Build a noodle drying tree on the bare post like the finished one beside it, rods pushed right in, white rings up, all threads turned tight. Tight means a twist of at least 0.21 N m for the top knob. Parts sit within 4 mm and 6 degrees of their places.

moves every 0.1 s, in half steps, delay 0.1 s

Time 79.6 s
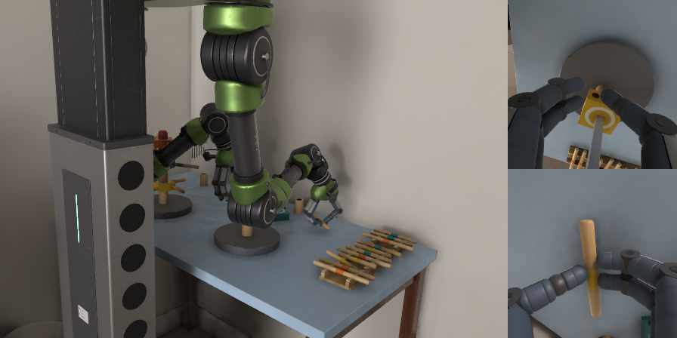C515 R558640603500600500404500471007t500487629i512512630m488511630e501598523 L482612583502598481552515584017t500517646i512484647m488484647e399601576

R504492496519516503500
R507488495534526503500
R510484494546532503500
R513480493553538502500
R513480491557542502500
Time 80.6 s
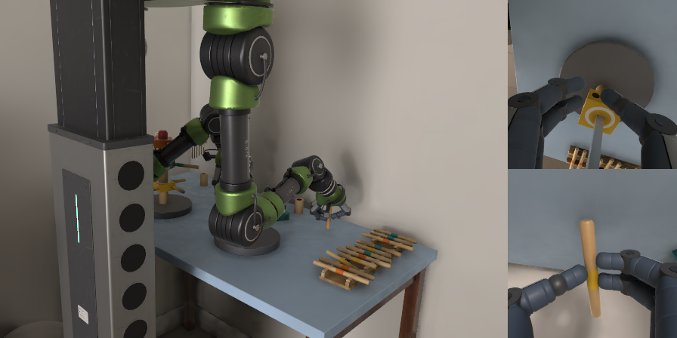C515 R563634603512580559402498522007t500487629i512512630m488511630e492602505 L482612583502598481552515584017t500517646i512484647m488484647e399601576

R518478491560546510500
R521478493558546513500
R525480495556548517500
R532482498553550520500
R539482502550550525500
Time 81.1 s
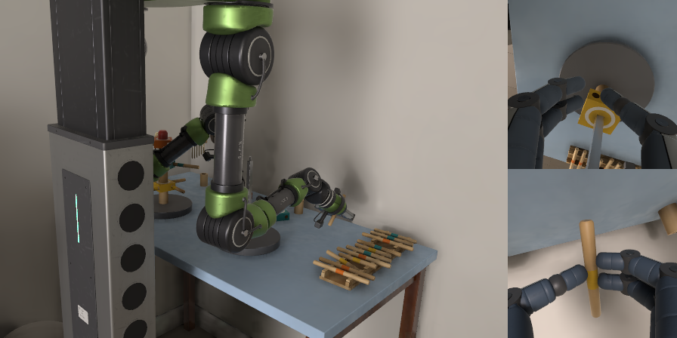C515 R569629602531551580417474549007t500487629i512512630m488511630e486602496 L482612583502598481552515584017t500517646i512484647m488484647e400601576

R547484505547552528500
R554484509542554532500
R556486512536556536500
R555488514532554538500
R553490515531552542500
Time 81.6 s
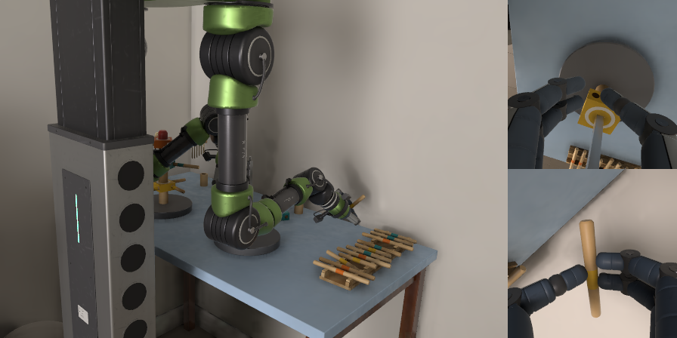C515 R580625604554534577450440562007t500487629i512512630m488511630e489602501 L482612583502598481552515584017t500517646i512484647m488484647e400601576

R547492512531550546500
R541494512531546549500
R534498508532542552500
R524500501539534553500
R517500493545530549500
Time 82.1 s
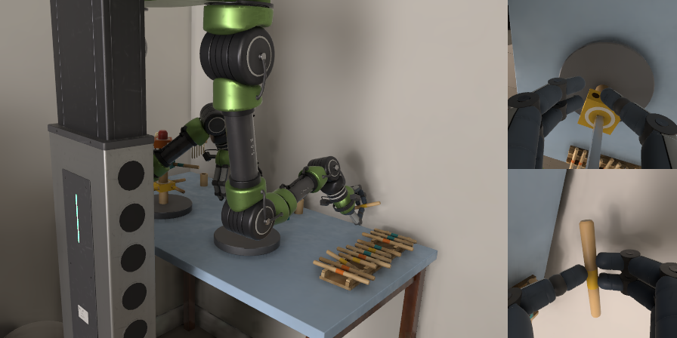C515 R590625606566539564498416554007t500487629i512512630m488511630e498601513 L482612583502598481552515584017t500517646i512484647m488484647e399601576

R512498484551526545500
R513492478556526541500
R513484469558530536500
R514480462557534533500
R515476456556538530500
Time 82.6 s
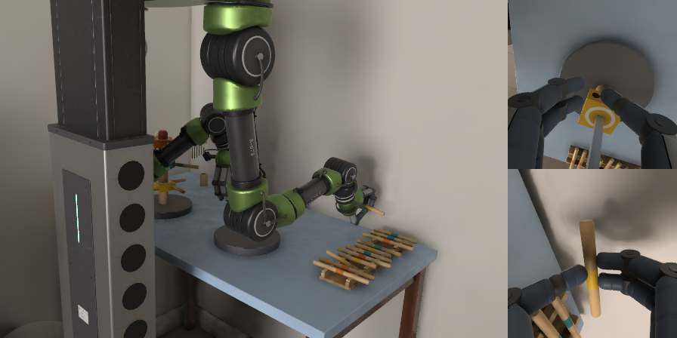C515 R594623602568535564535407513007t500487629i512512630m488511630e500601511 L482612583502598481552515584017t500517646i512484647m488484647e399601576

R518472455555542529500
R516474454550546529500
R516476454545550531500
R514482458539552533500
R512484462536554536500
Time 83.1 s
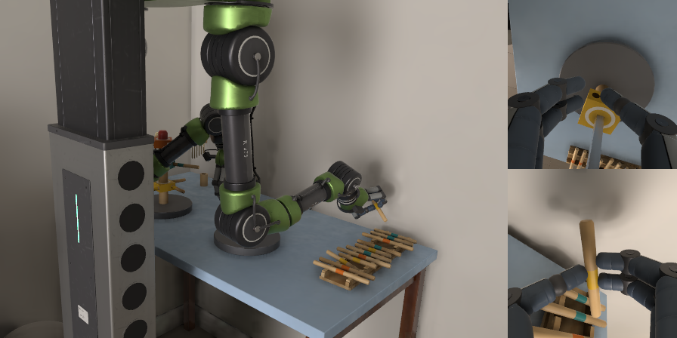C515 R598618592581530551551422464007t500487629i512512630m488511630e495602506 L482612583502598481552515584017t500517646i512484647m488484647e399601576

R506490465532556538500
R503492468530556539500
R499496470527558540500
R498498472527558540500
R496502471524558541500
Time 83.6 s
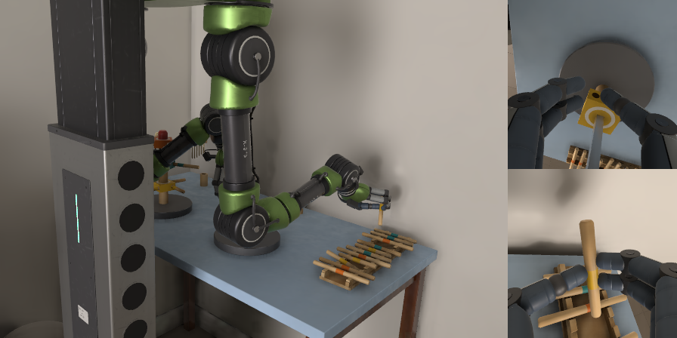C515 R600617584586546523547450427007t500487629i512512630m488511630e494602505 L482612583502598481552515584017t500517646i512484647m488484647e400601576

R494506472524558541500
R493506474524558541500
R490508475524558541500
R490510475524558541500
R493512474525558544500
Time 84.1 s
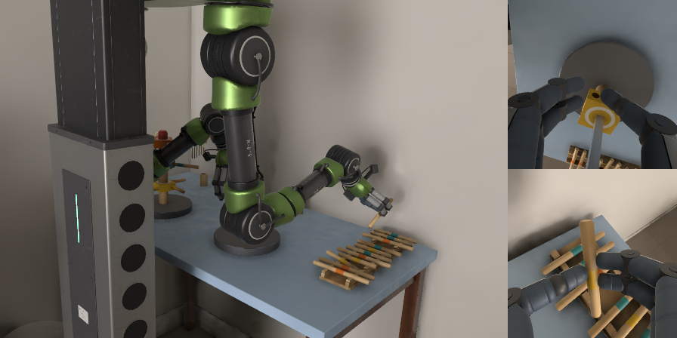C515 R598619578572569499521477405007t500487629i512512630m488511630e498601508 L482612583502598481552515584017t500517646i512484647m488484647e399601576

R495514473525558544500
R497516474525558544500
R499516475523558543500
R499514475525556544500
R501512476526556542500
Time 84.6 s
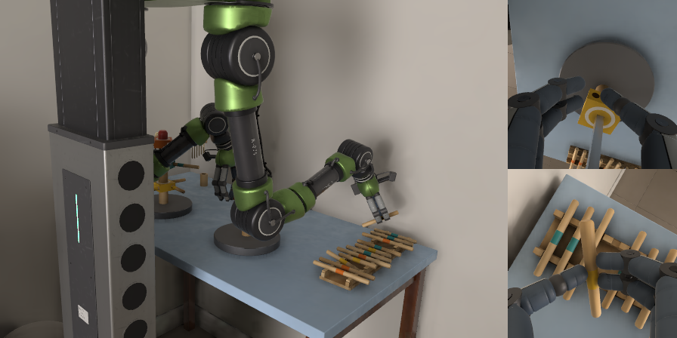C515 R597623572542590488482496402007t500487629i512512630m488511630e504600512 L482612583502598481552515584017t500517646i512484647m488484647e399601576

R504512475526556542500
R505512476522554540500
R507512477522550538500
R507514481518540531500
R506514483514530525500
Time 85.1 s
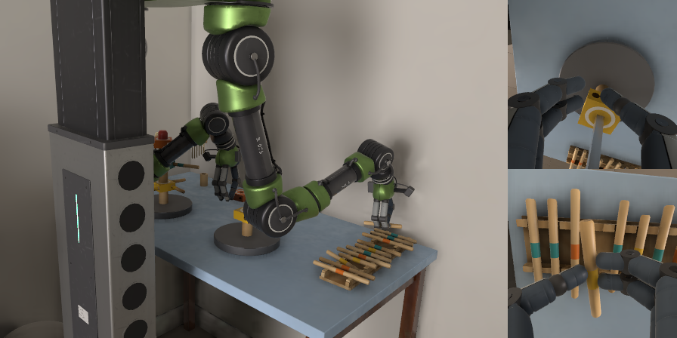C515 R598627567509599495444501417007t500487629i512512630m488511630e511598514 L482612583502598481552515584017t500517646i512484647m488484647e399601576

R505510489508518515500
hold
R498500499
hold
hold
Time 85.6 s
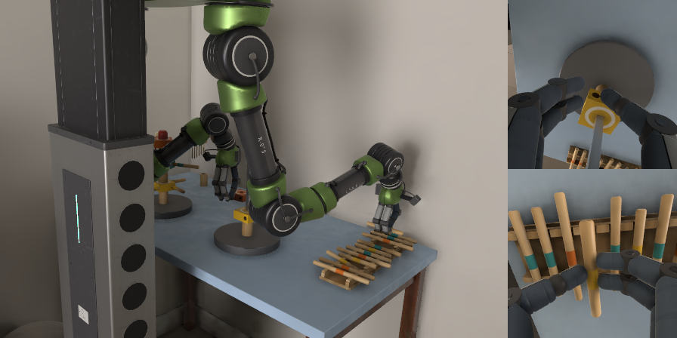C515 R598628565500600500436500423007t500487629i512512630m488511630e514598514 L482612583502598481552515584017t500517646i512484647m488484647e399601576

hold
R498506499
R498516499
R496524498
R496528498
R496530498
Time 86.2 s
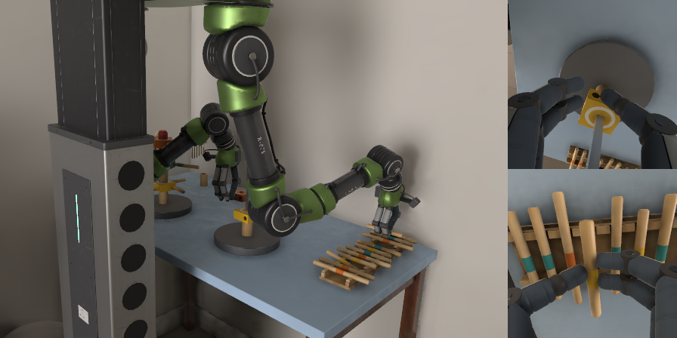C515 R598631565500600500436500423007t500487629i512512630m488511630e513598514 L482612583502598481552515584017t500517646i512484647m488484647e399601576

R498530499
R498530499
R498528499503500499500
R498522499
R498514499t500502499
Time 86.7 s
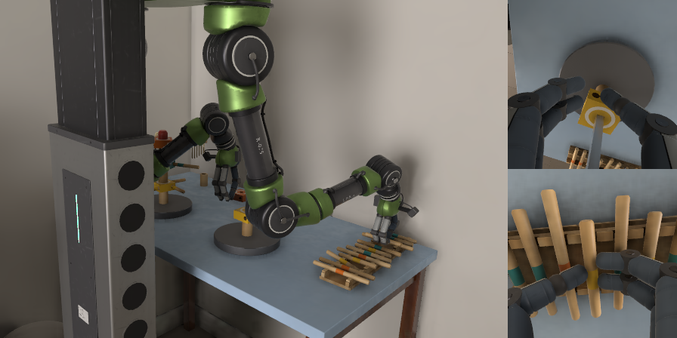C515 R598638565500600500436500423007t500487629i512512630m488511630e512598513 L482612583502598481552515584017t500517646i512484647m488484647e399601576

Rt500501500i500499500m500499500
Rt500499500i500501500m500501500
Rt500498500i500503500m500503500
Rt500497500i500504500m500504500
Rt500495499i500505500m500505500
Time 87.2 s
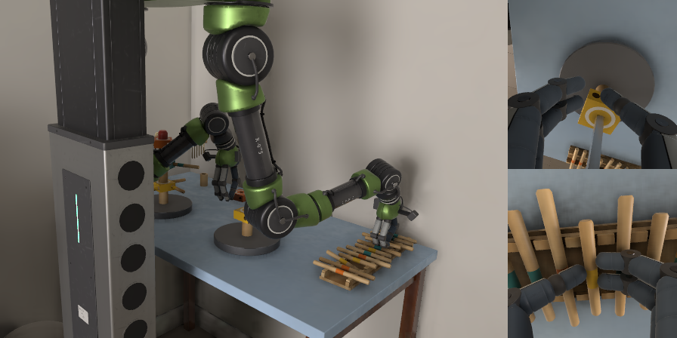C515 R598639565500600501436501423009t500486629i512512630m488512630e511598513 L482612583502598481552515584017t500517646i512484647m488484647e399601576

Rt500495500i500507501m500508501
Ri500508501m500507501
Ri500507501m500507501
Ri500506501
Rm500505501
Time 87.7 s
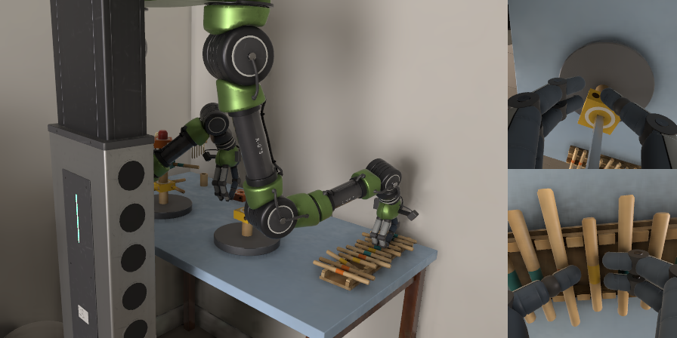C515 R598639566500600501436501423021t500480629i512519630m488518630e511598513 L482612583502598481552515584017t500517646i512484647m488484647e399601576

hold
R496500498i500503502m500503502
R496488498i500502502m500502502
R496474498m500501502
R498462499i500500501m500500501
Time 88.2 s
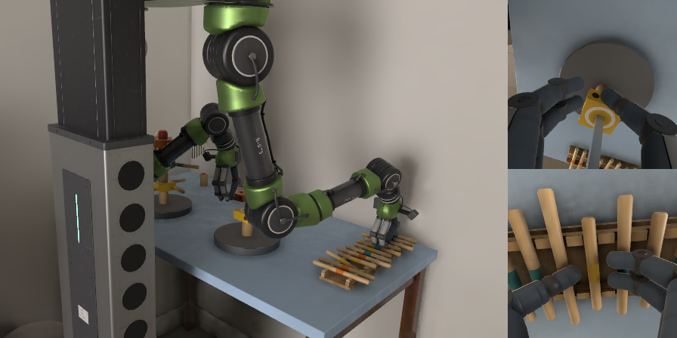C515 R598638565500600501436500423025t500480629i512522631m488522631e511598513 L482612583502598481552515584017t500517646i512484647m488484647e399601576

R498456499i500497499m500497499
R498456499
R498458499
R498470499
Rm500499500
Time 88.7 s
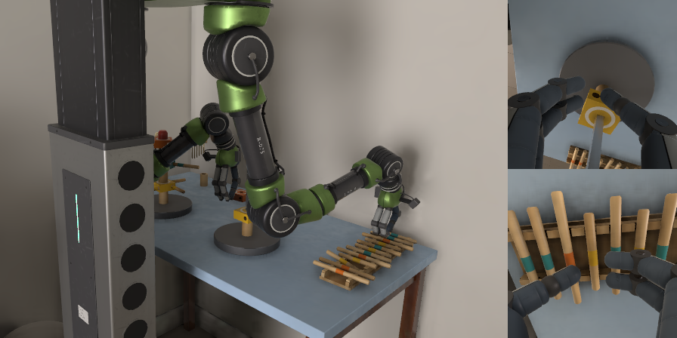C515 R598630565500600501436501423023t500480629i512520631m488520631e513598513 L482612583502598481552515584017t500517646i512484647m488484647e399601576

R498494499
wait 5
Rt500497503i500502502m500502502
Rt500486512i500513511m500513511
Rt500466518i500533517m500533517
Rt500454514i500542514m500543514
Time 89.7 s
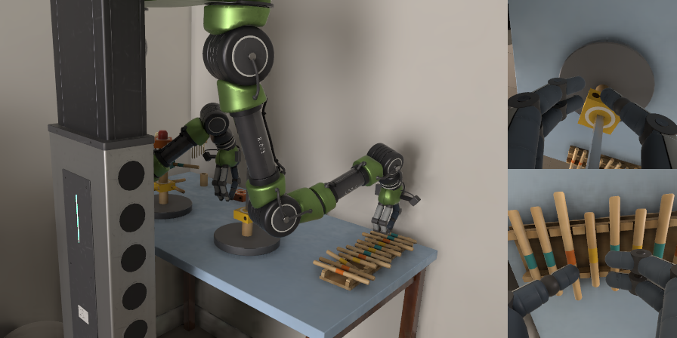C515 R598629565500600501436501423029t500476633i512523634m488522634e513598514 L482612583502598481552515584017t500517646i512484647m488484647e399601576

Rt500460505i500537506m500538506
Ri500522500
Rt500489498i500514498m500513498
Rt500496499
hold
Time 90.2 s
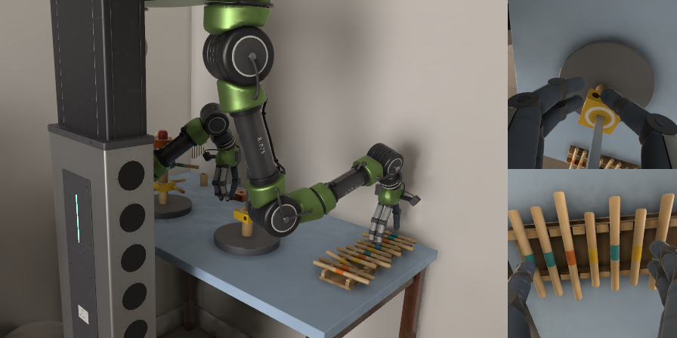C515 R598629565500600501436501423126t500427646i512570647m488570648e513598514 L482612583502598481552515584017t500517646i512484647m488484647e399601576

R498492499497500501500t500509500i500491500m500492500
R499480502496500503500t500512500i500488500m500489500
R501470503493500505500t500511500i500489500m500489500
R501470503492502507500t500510499i500490499m500490499
R500486500492502507500t500511499i500489499m500490499
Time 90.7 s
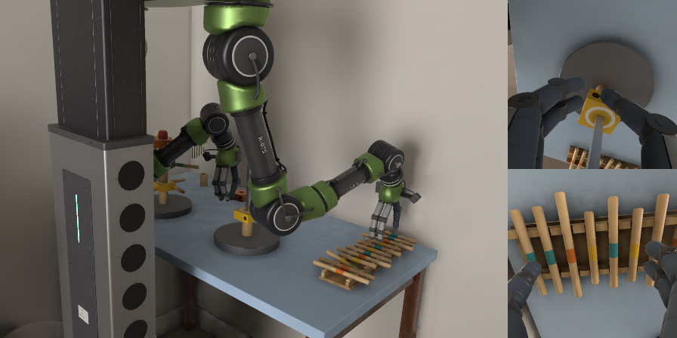C515 R598626565499600499436498423109t500436646i512562647m488562647e515597515 L482612583502598481552515584017t500517646i512484647m488484647e399601576

R498508499t500511500i500489500m500490500
R496518498t500512500i500488500m500488500
R496516498t500513500i500487500m500488500
Rt500512500i500488500m500488500
R498500499t500512500i500488500m500488500
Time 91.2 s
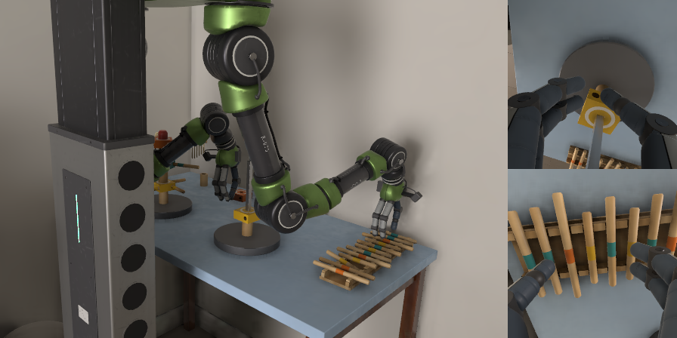C515 R598627565495600495435493424076t500453646i512546647m488546647e517596516 L482612583502598481552515584017t500517646i512484647m488484647e399601576

Rt500512500i500488500m500488500
Rt500512500i500488500m500488500
Rt500512500i500488500m500488500
Rt500512500i500488500m500488500
Rt500512500i500488500m500488500
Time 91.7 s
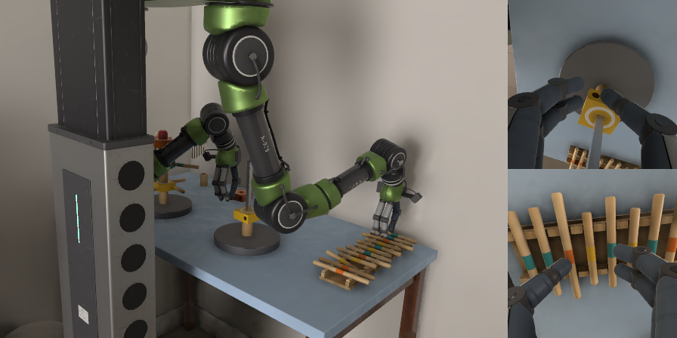C515 R598627565495600495435493424041t500471646i512528647m488529647e517596516 L482612583502598481552515584017t500517646i512484647m488484647e399601576

Rt500504499i500497499m500497499
Rt500513495i500490497m500490497
Rt500501500i500499500m500498500
Rt500511497i500491498m500491498
Rt500518492i500485495m500485495
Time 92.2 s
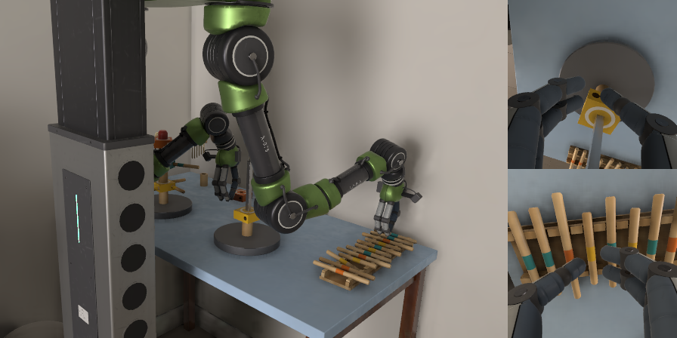C515 R598627565495600495435493424014t500485643i512516645m488517645e517596516 L482612583502598481552515584017t500517646i512484647m488484647e399601576

Rt500500501i500500501m500499500
Rt500492504m500504503
R498504499t500487506m500508504
R498514499498498499500
R498524499
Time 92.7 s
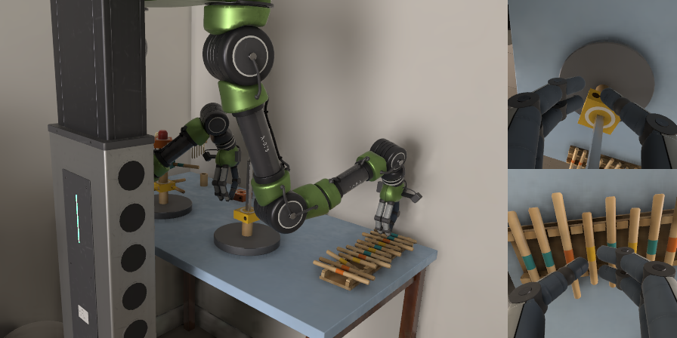C515 R598627565495600495435493424012t500485645i512514646m488514646e517596516 L482612583502598481552515584017t500517646i512484647m488484647e399601576

R497532501
R497536501
R498538499
R498534499t500502499i500499499m500498499
R498526499t500506498i500496499m500495498
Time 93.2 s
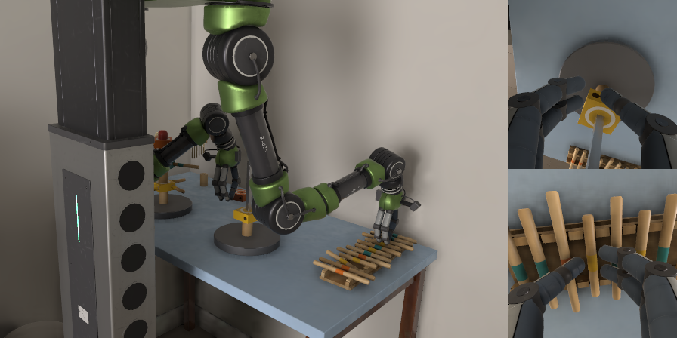C515 R598634565495600494436493424015t500483646i512515646m488515647e515597515 L482612583502598481552515584017t500517646i512484647m488484647e399601576

R496518498t500502500i500499500m500498500
Rt500504499i500497499m500496499
Rt500506497i500495498m500494498
Rt500504498i500496499m500495498
Rt500503499m500496499
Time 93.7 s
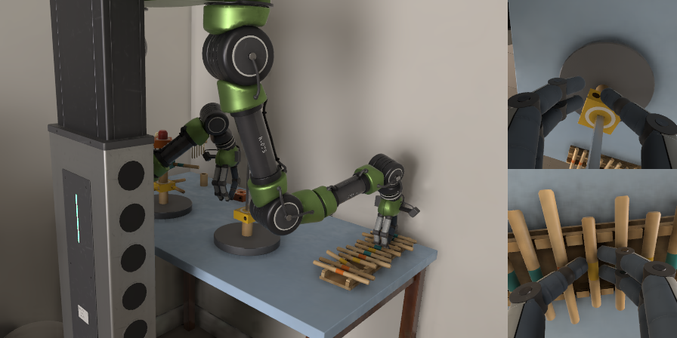C515 R598638565496600494436493423008t500487644i512513645m488512646e515597515 L482612583502598481552515584017t500517646i512484647m488484647e399601576

Rt500508497i500494498m500493497
Rt500515493i500488495m500487495
Rt500519491i500485494m500484493
hold
hold
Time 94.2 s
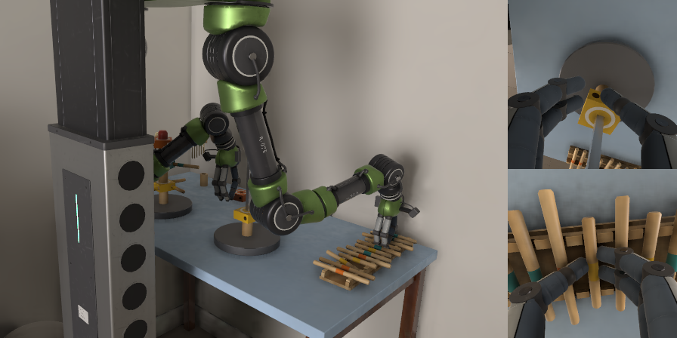C515 R598638565496600494436493423006t500488643i512512645m488512645e515597515 L482612583502598481552515584017t500517646i512484647m488484647e399601576

R498494499
R498488499
hold
hold
hold
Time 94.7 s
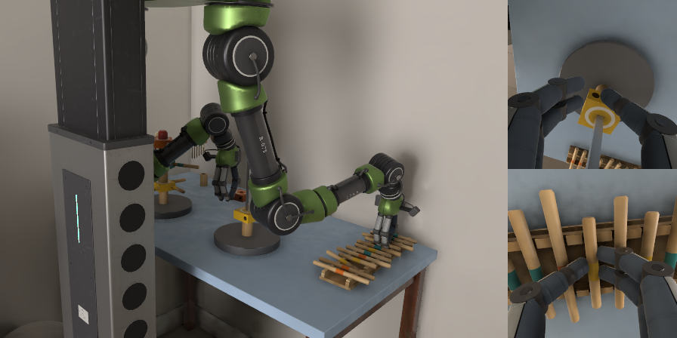C515 R598637565496600494436493423006t500489643i512512645m488512645e515597515 L483612583502598481552515584017t500517646i512484647m488484647e399601576

R498496499
hold
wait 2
R497476501
R498452499 L501498503503500499500
R499436497 L515494528510500498500
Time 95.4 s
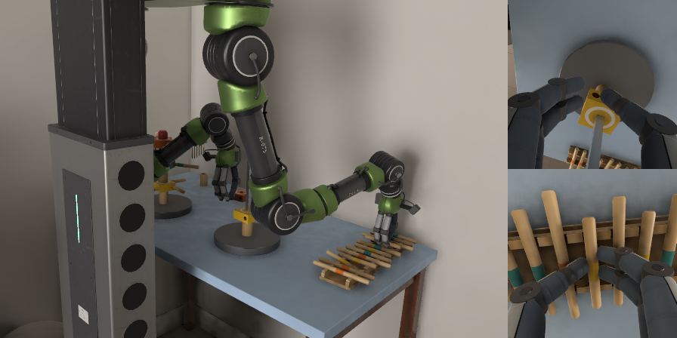C515 R598635565496600494436493424006t500489643i512512645m488512645e515597515 L482612583502598481552515584017t500517646i512484647m488484647e399601576

R497434492 L535488555521502495500
R497442483 L563480580535504493500
R498450472 L585476589544504493500
R498460454499500502500 L607468578551506492500
R496466440 L619464552553510493500
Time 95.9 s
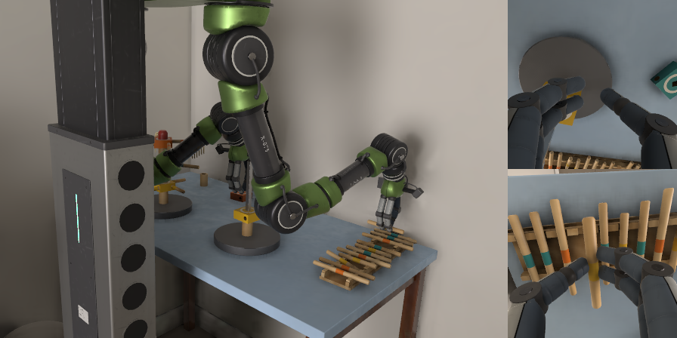C515 R598622562496600495436493423006t500489643i512512645m488512645e517596516 L495609598506600502554495584017t500517646i512484647m488484647e408602577

R494470426t500517492i500484493m500484493 L627462510547514495500
R494470419 L626462467538514495500
R493470416 L620470430524514496500
R491472415 L610480405511512501500
R490474417497500501500 L603492395500510504500
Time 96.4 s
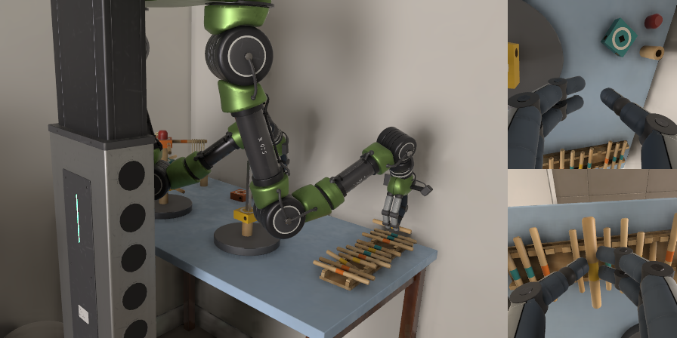C515 R597616546495600494436493423006t500489643i512512645m488512645e516597511 L522601596511595529561471573017t500517646i512484647m488484647e430599575

R492476418 L603498392489506508500
R492478418 L602504394484504510500
R490478417 L602506394479502512500
R488476416 L601510392477502511500
R487476413 L598512392477500511500
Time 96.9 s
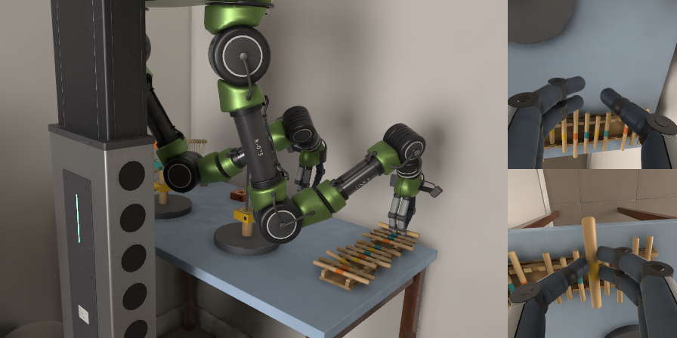C515 R596611527495600494436492423006t500489643i512512645m488512645e514598506 L545602572504598521566482573017t500517646i512484647m488484647e453590566

R486476411 L596516392476498508500
R486476411500500500500 L592520392474496507500
R485476408 L586524395473496505500
R485476408 L573530402473496505500
R486478415 L553538426479498503500
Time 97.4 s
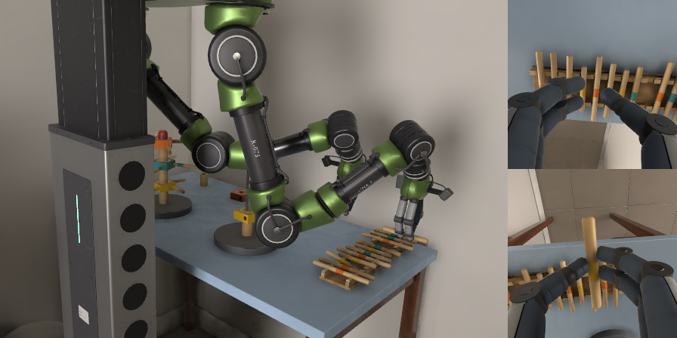C515 R594606508495600494436492424006t500489643i512512645m488512645e514598501 L566607548497600503565500576017t500517646i512484647m488484647e474573558

R486480430501500498500 L528544452
R491486455 L512534477492500498500
R493492479
L498504499
hold
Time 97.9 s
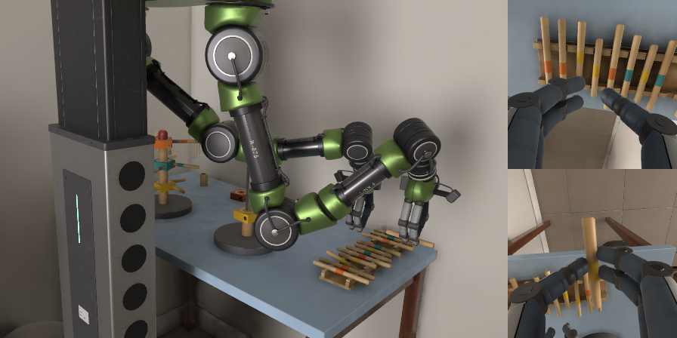C515 R592603496496600495436493423006t500489643i512512645m488512645e515598497 L572614539496600495565507576017t500517646i512484647m488484647e480565554

hold
hold
hold
R497498501 L496498500
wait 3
R497502501 L496502500
R497516501e502518501 L496516500e503514499
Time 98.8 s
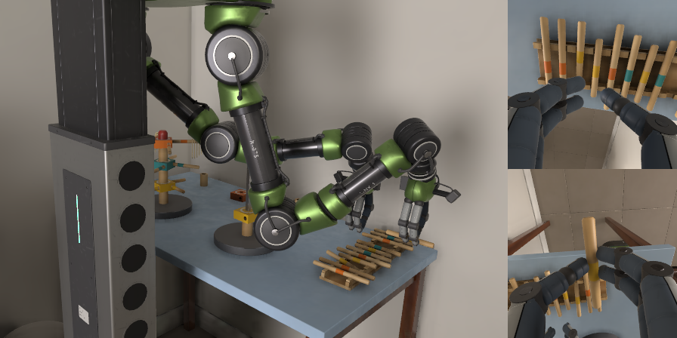C515 R592603496496600494436493423006t500489643i512512645m488512645e515598497 L571614539496600494565507576017t500517646i512484647m488484647e480565555

R497534501e502536501 L497534501e503530499
R496550498e500550500 L497550501e504544500
R498554499e500552500 L497554501e503546499
R498552499e500550500 L497552501e503546499
R497540501e505548498 L496540500e504544497
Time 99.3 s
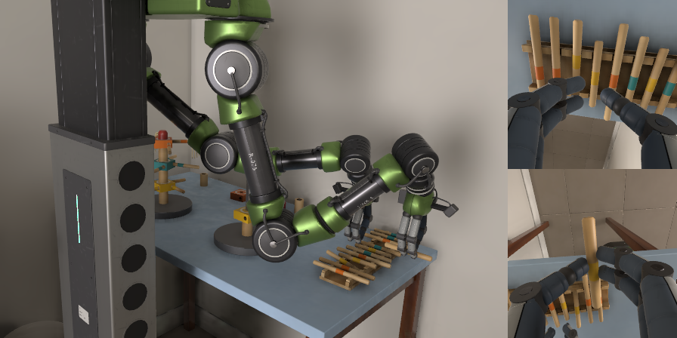C515 R592613496496600494436493423006t500489643i512512645m488512645e514605497 L571623539496600494565507576017t500517646i512484647m488484647e480572555

R496522500e507532499 L496522500e505528498
Re507516499
hold
hold
L498498499
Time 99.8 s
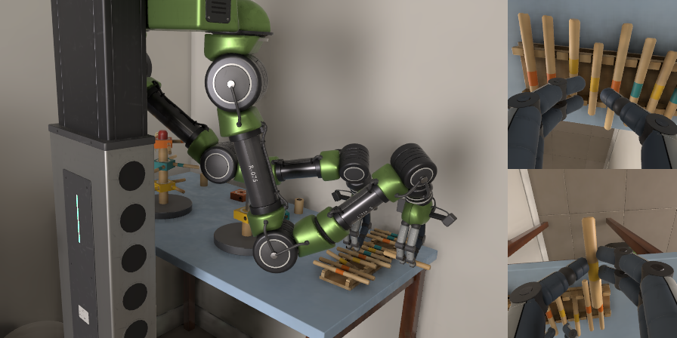C515 R592617496496600494436493423006t500489643i512512645m488512645e515612497 L571627539496600494565507576017t500517646i512484647m488484647e480579555

hold
L498500499
Rt500516493m500483493 L497510501
L497522501
L497530501502498501500
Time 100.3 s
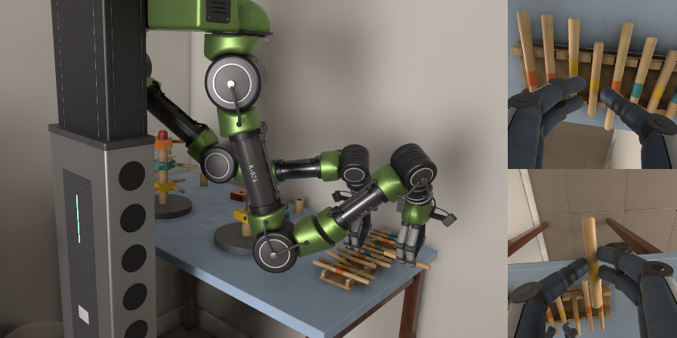C515 R592617496496600494436493423006t500488644i512512645m488511645e515612497 L571628539496600494565507576017t500517646i512484647m488484647e480579555

L497536501
L497536501
L497536501500500500500t500498500m500501500
L497530501t500495498i500503499m500503499
L497522501t500499500i500501500m500501500
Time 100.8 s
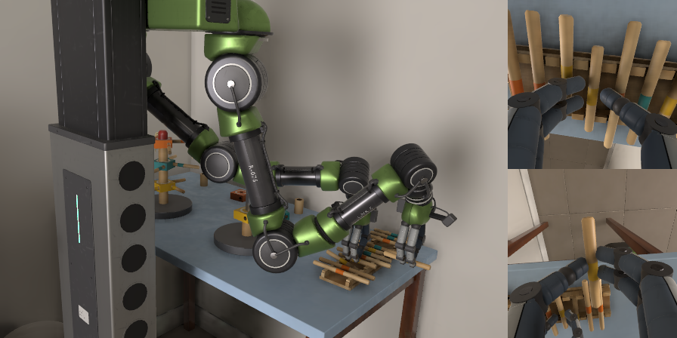C515 R592617496496600494436493423006t500488644i512511645m488511646e515612497 L571636539495600495564507576015t500516646i512484647m488484647e480578554

L497512501t500501500i500501500m500501500
hold
hold
Lt500505502
Lt500504502i500504500m500504500
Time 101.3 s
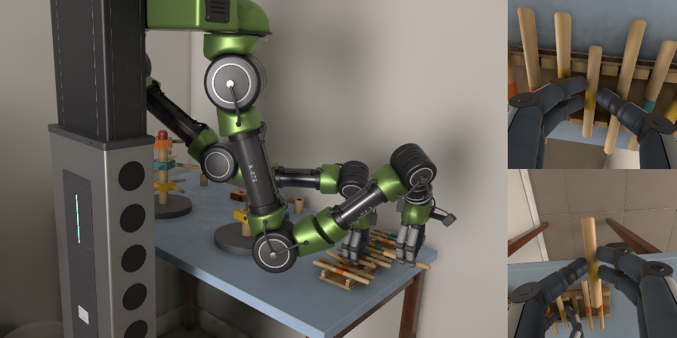C515 R592617496496600494436493423006t500488644i512511645m488511646e515612497 L572638539496600495564507576011t500513644i512485646m488485647e480578554

Lt500503501i500505500m500505500
Li500502500m500502500
Lt500494498i500505498m500505498
Lt500486494i500511495m500511495
Lt500480490i500517492m500517492
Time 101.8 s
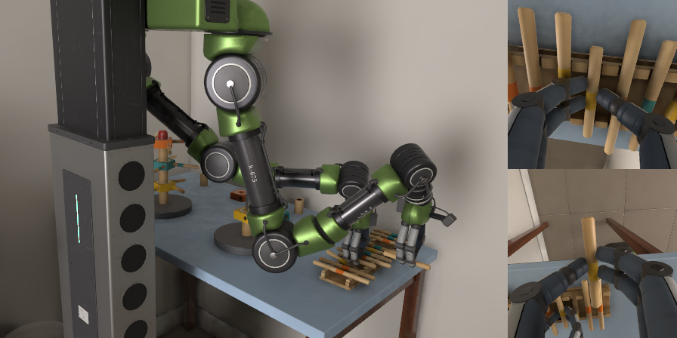C515 R592617496496600494436493423006t500488644i512511645m488511646e515612497 L571638539496600495564507576008t500512644i512487647m488487647e480578554

hold
Li500517492m500517492
Lm500518492
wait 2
L497494501t500485493i500515493m500515493
L497488501t500487495i500513494m500514494
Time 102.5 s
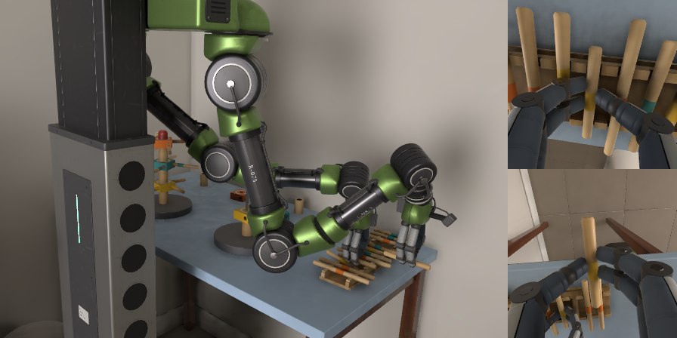C515 R592617496496600494436493423006t500488644i512511645m488511646e515612497 L572638539495600495564507576006t500510643i512487646m488487646e480578554

L497488501t500489496i500512495m500512495
Lt500490496i500511495m500511495
Lt500490496i500510496m500510496
hold
Lt500491496i500509496
Rt500515494i500486494m500485493 L498494499m500509496
Rt500512495i500488495m500487494 L498478499t500491497
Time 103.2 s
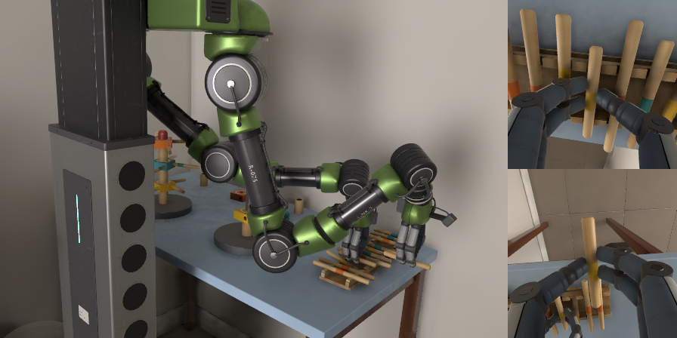C515 R592617496496600494436493423006t500488644i512511645m488511646e515612497 L572637540495600495564507576007t500511644i512487646m488487646e480578554

R496498503t500511496i500489495m500488495 L496460500i500509497
R491500518503492499500t500510496i500491496m500489495 L493442501498498499500
R483504539507484499500t500509497m500490496 L488434505496496498500
R475508564513474500500t500508497i500492497m500491496 L478444513493488496500
R472510578515470501500 L468462520491482496500
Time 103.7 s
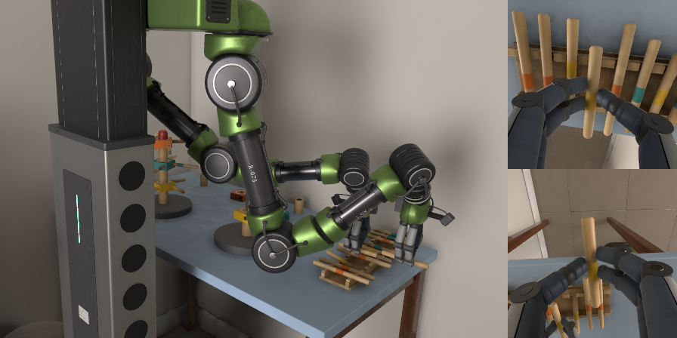C515 R591617499496600496439494421007t500487644i512511645m488511646e514612498 L571628540496600494563507577007t500512644i512487646m488488646e479579555

R474510574515470501500i500493497m500492496 L462482523488480496500
R479506561513476502500 L465494521488482496500
R487504536t500508497 L475500514492488498500
R492502516m500492497
R497500505502498501500
